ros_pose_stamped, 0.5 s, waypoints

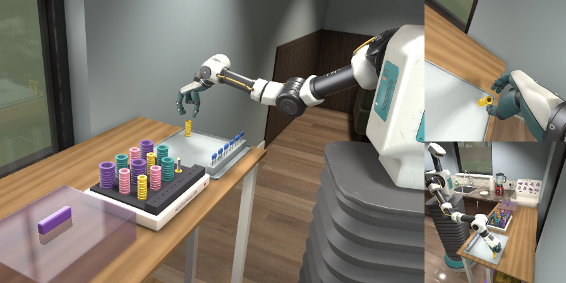R 560 -588 102, 0 1 -100, 91 -42 -1, 36, tips 15 21 125, 24 72 125, 6 73 125, -10 40 66, -22 39 60. Base. Camera 352 794 601, 7 -91 -40, -99 -11 7
pose: {position: {x: 0.5601, y: -0.5879, z: 0.1024}, orientation: {x: -0.843, y: -0.538, z: -0.002, w: 0.005}}
gripper: {position: 0.0362}
thumb: {thumb_x: 0.0150, thumb_y: 0.0213, thumb_z: 0.1247}
index: {index_x: 0.0236, index_y: 0.0725, index_z: 0.1252}
middle: {middle_x: 0.0060, middle_y: 0.0726, middle_z: 0.1252}
ring: {ring_x: -0.0098, ring_y: 0.0403, ring_z: 0.0661}
little: {little_x: -0.0216, little_y: 0.0394, little_z: 0.0598}
base: {forward: 0.0000, left: 0.0000, turn_left: 0.000}

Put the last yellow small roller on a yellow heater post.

pose: {position: {x: 0.5599, y: -0.5942, z: 0.0876}, orientation: {x: -0.848, y: -0.529, z: -0.002, w: 0.001}}
gripper: {position: 0.0365}
thumb: {thumb_x: 0.0151, thumb_y: 0.0210, thumb_z: 0.1247}
index: {index_x: 0.0236, index_y: 0.0719, index_z: 0.1249}
middle: {middle_x: 0.0059, middle_y: 0.0728, middle_z: 0.1253}
ring: {ring_x: -0.0098, ring_y: 0.0403, ring_z: 0.0662}
little: {little_x: -0.0215, little_y: 0.0394, little_z: 0.0599}
base: {forward: 0.0000, left: 0.0001, turn_left: 0.000}
